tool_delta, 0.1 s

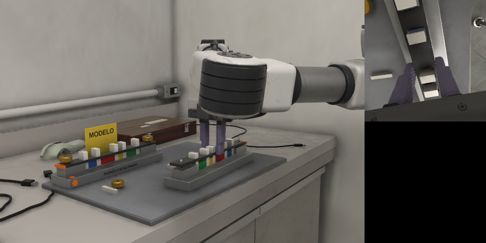R 68 244 993, -1 100 1, 81 1 -58, 30. Camera 317, 0 18 98, 100 2 0

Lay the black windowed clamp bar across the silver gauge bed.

R500500503500500500490
